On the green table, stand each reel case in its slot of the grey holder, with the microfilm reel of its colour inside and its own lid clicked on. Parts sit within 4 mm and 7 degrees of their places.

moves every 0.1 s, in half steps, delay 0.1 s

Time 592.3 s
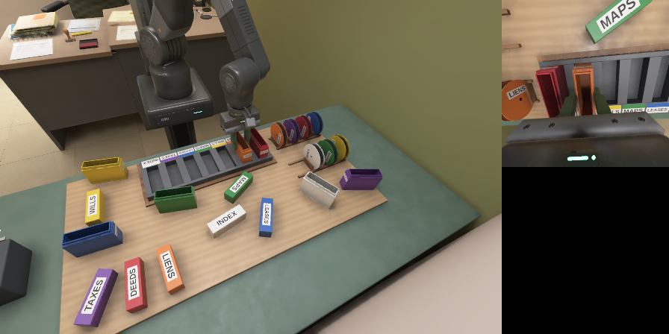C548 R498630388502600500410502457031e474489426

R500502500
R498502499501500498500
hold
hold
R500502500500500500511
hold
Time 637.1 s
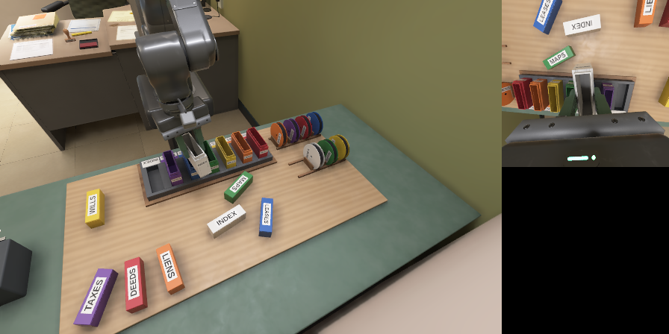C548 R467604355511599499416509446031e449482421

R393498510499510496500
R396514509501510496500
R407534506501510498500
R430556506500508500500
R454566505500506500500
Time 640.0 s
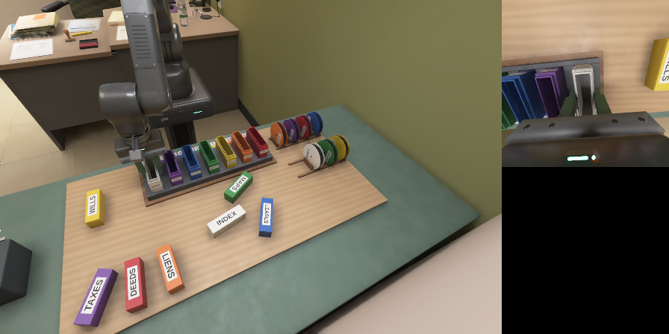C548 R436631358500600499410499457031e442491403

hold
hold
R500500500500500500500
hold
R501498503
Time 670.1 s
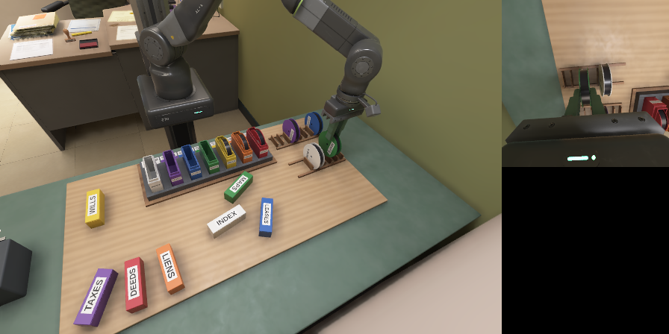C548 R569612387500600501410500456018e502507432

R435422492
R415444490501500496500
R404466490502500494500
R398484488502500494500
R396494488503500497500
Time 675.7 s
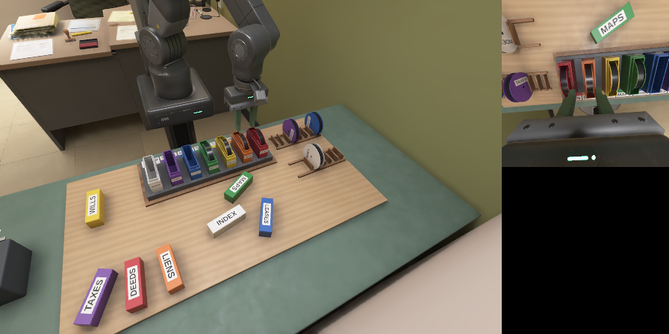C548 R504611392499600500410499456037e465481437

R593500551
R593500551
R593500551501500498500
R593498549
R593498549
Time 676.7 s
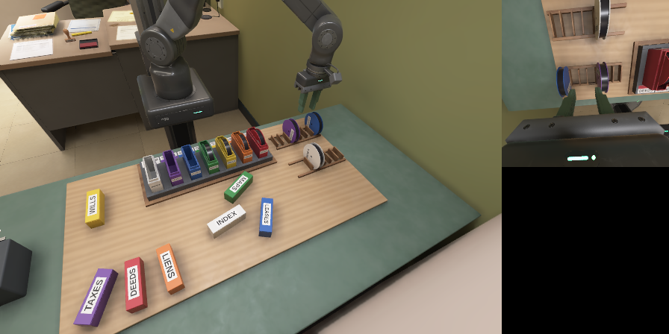C548 R555612419499600500410499456037e491492449

R552518528
R530520517
R512518508501500498500
R501510503
R498504499
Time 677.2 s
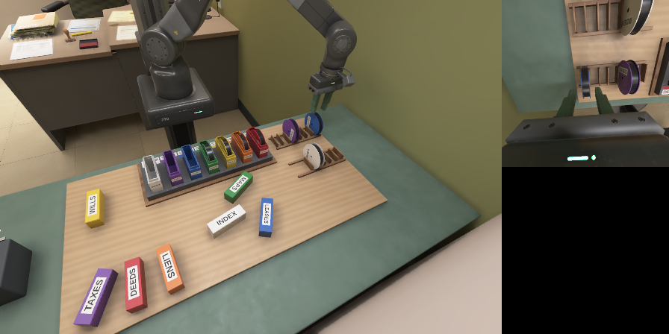C548 R566617425500600500410500456037e500499452

hold
hold
R496500501
R496510499
R496524499
R496530499
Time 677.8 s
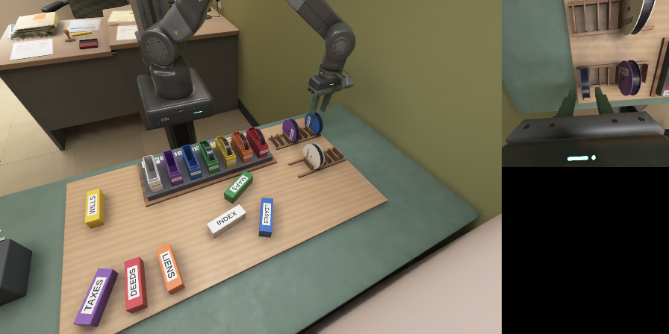C548 R566619425500600500410500456037e501500451

R498526499500500500479
R498516499
hold
R497500501
hold
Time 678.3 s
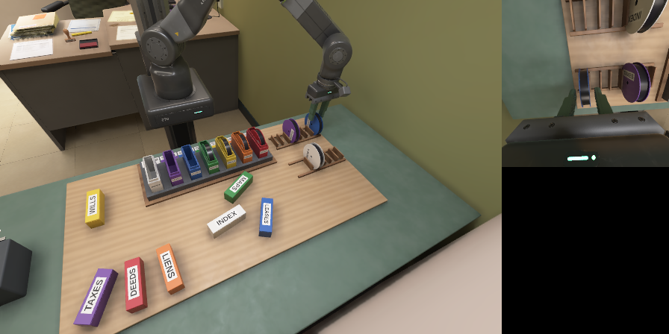C548 R566625424500600500410500456024e503502451

hold
hold
R497500501501500498497
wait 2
R497498501
R497476501
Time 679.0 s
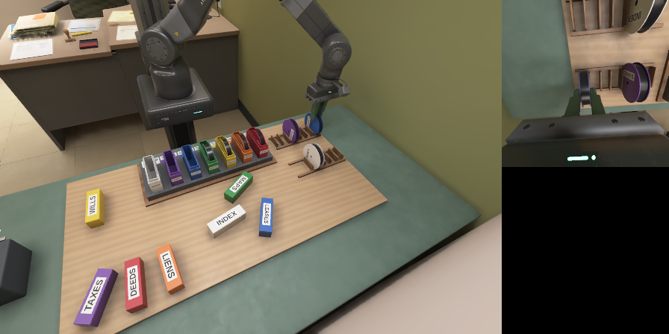C548 R566625425500600500410500456018e503502451

R497446501
R492416497
R482402492
R460408480501500498500
R435428467501500496500
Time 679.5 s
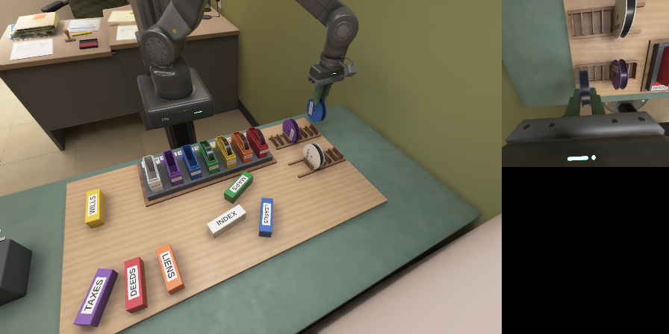C548 R563606423501600501410501456018e495495452

R416452456502500494500
R407470451502500494500
R404482452501500496500
R402490452501500496500
R400494451
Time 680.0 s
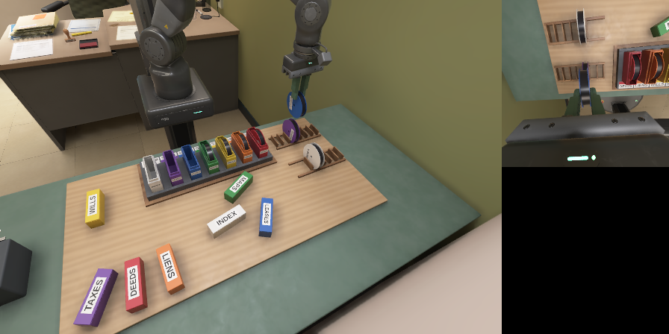C548 R539597411505600502410506456018e474483448

R401494449503498497500
R403494450
R403494450501500496500
R402494452501500496500
R400494451501500496500
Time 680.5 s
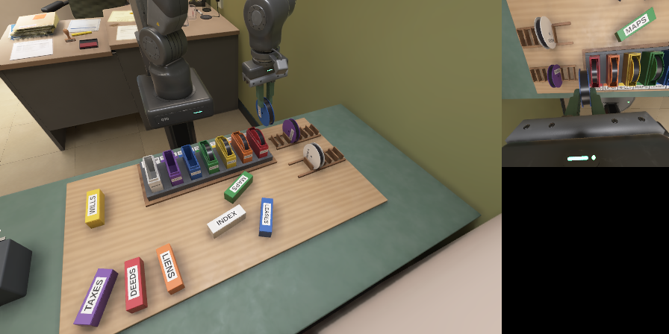C548 R513596397509599505411510456018e459478445

R401494449
R403494450501500498500
R403494450503500497500
R401494449501500496500
R403498450501500496500
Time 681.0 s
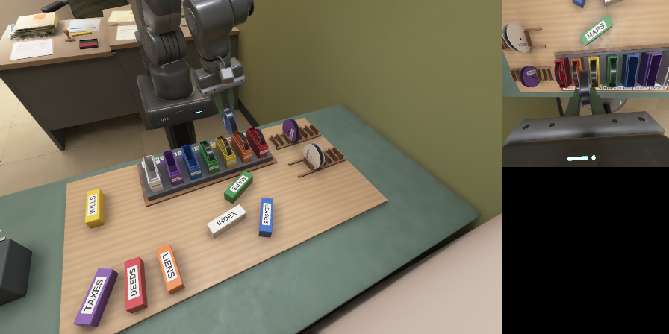C548 R486594383513599507411515456018e447476442

R403502450
R409510452501498498500
R418520457501498496500
R439530468
R464536481
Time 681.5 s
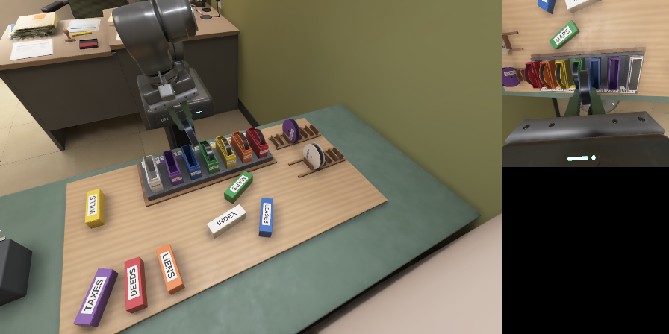C548 R461598370517598508412519456018e441476434

R484532492500500500500
R496520499
R499508502
hold
hold
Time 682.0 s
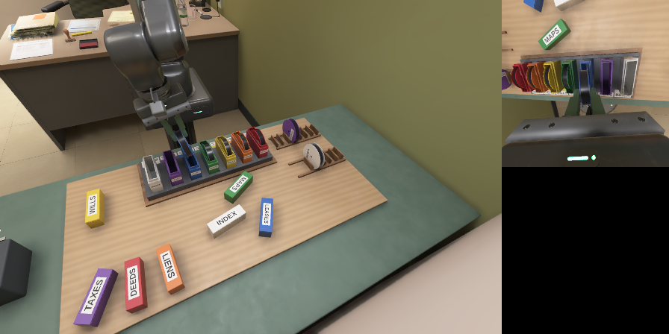C548 R458604369517598509413519456018e442479427

R500500500
R500506500
R502512501
R500512500
R496508499501500503500
R503516503496500511500
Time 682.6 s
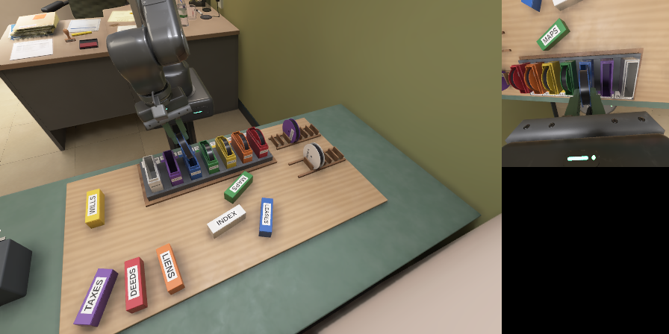C548 R458606368517598508412519456018e442479426

R516530510488500523500
R517552512488500523500
R512570508490500518500
R505560504
R501534503
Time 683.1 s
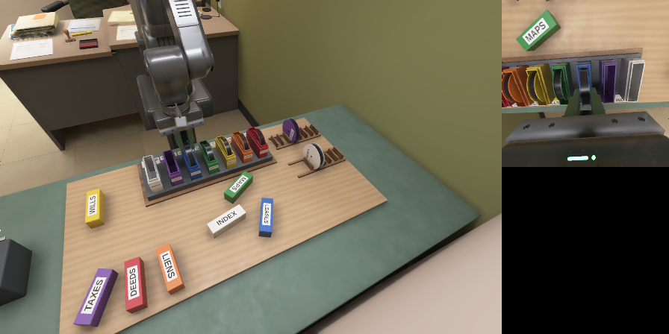C548 R461618370501600501411501455018e451483421

R499512502500500500500
hold
hold
R499500502500500500512
hold
hold
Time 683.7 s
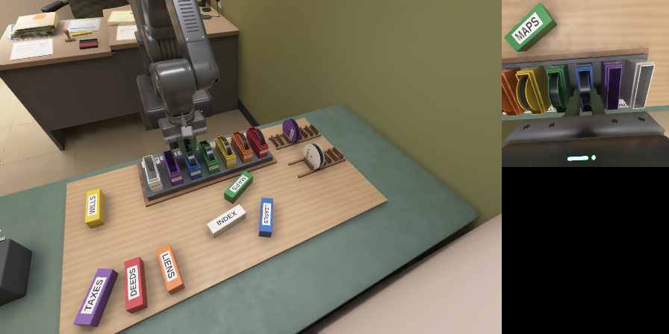C548 R461622370499600500411500455018e454485418

hold
hold
hold
hold
hold
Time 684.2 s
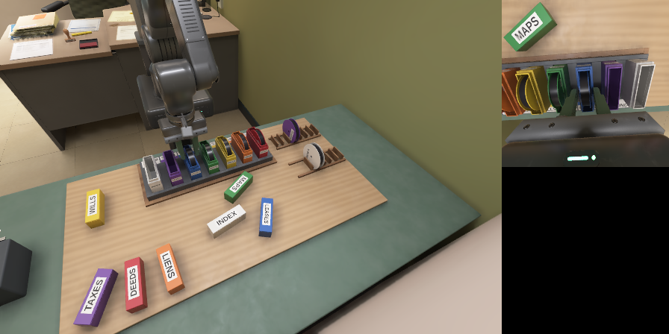C548 R461623370499600500411500455030e454485417

R499496502
R499476502
R503454503498500499507
R525452515
R550464528
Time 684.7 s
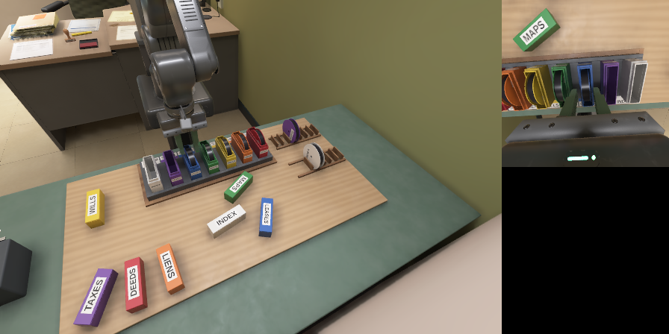C548 R462616370500600500411500455030e452483422

R573478540
R588486547
R593494551
R593496551501502498500
R593498551
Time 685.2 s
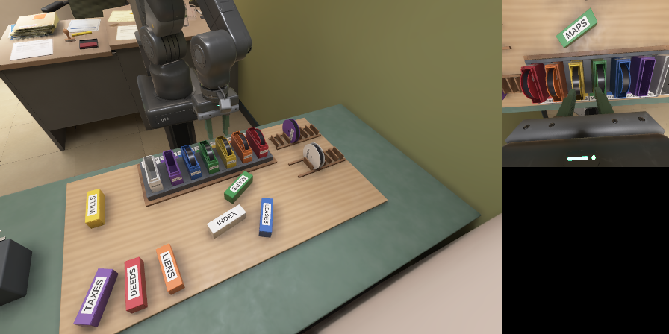C548 R484612382499600499411499455037e457480432

R594500551
R594500551
R593500551
R593500549
R593500549
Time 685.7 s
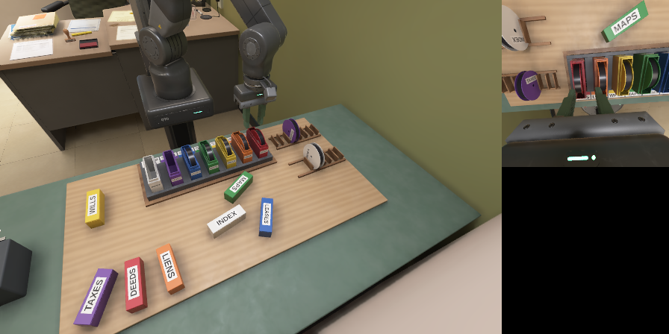C548 R510612396500600499410499456037e468482439

R593502549
R593504551
R588506547501502498500
R577510541
R557516532
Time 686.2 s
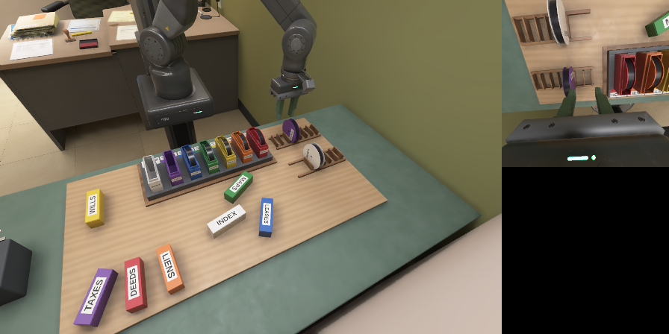C548 R536613409500600499410500456037e481487444

R539520522
R520518511
R503514503
R496508501
hold
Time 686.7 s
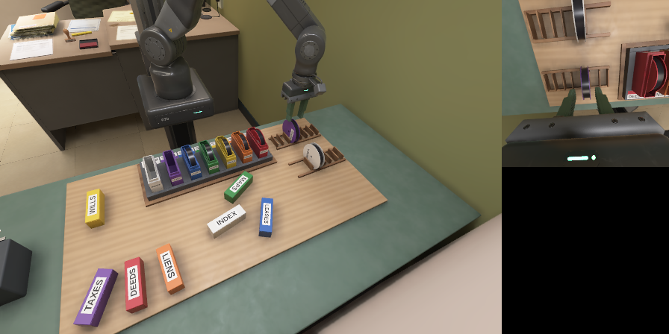C548 R543618413500600500410500456037e488491446

hold
R498498499
R498500499
R498512499
R497524501
R497528501
R496524501500500500479
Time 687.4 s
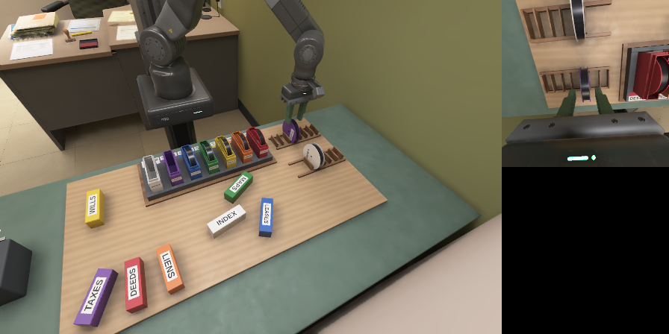C548 R543621413500600500410500456037e490493445

R498514499
R498506499
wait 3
R497500501500500500497
hold
hold
R498486499
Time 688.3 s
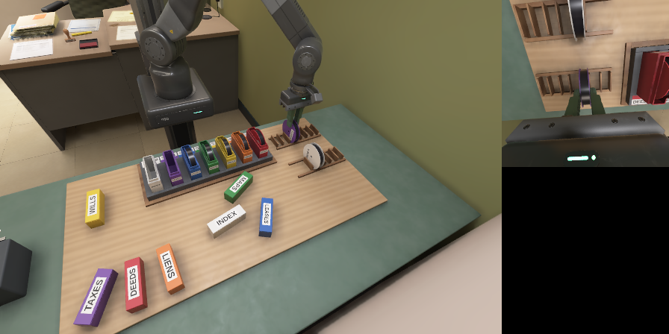C548 R543625413500600500410500456018e492494444

R498458499
R494428498
R487406495
R468406487501500498500
R444420472501500496500
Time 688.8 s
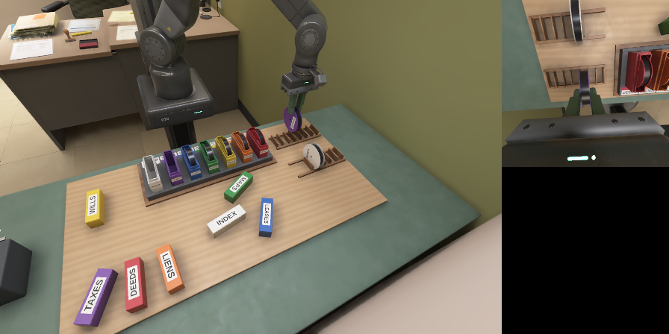C548 R541608412500600500410500456018e484488446

R423442461504500495500
R410462454504500495500
R404480452501500496500
R402488452501500496500
R401492449501500496500
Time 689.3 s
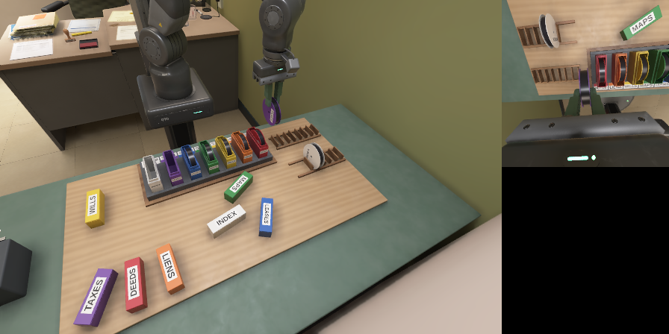C548 R518597400505600502410506457018e463479446

R401494449501500496500
R400494451501500496500
R400494451501500496500
R403494450501500496500
R403496450503500497500
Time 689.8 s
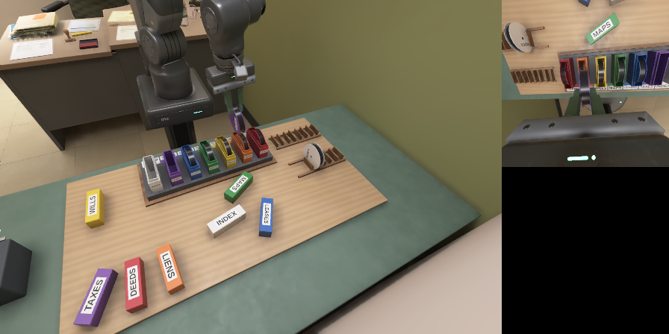C548 R491595386510599504411511457018e450476443

R403496450503500497500
R401494449501500498500
R401496449501500498500
R403500450501500496500
R407506451501500496500
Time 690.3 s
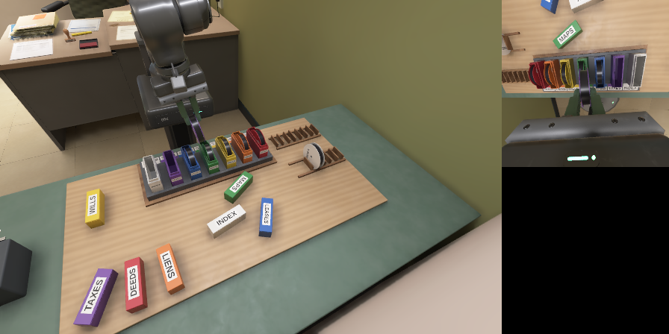C548 R465594372514599507411515457018e442476438

R412516455501500496500
R428528463501500496500
R453534476
R477534488500500500500
R492524497
